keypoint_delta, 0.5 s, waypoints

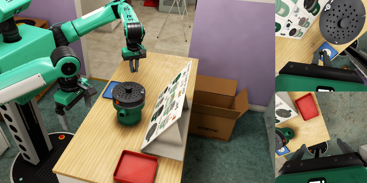R -199 553 561, 1 100 0, -45 0 -89, 110. L -14 647 980, 0 100 0, -97 1 -26, 14. Base. Camera 873, 0 63 78, 100 -1 0

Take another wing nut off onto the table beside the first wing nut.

R500500500 L547624602511500507486500493 B500500500
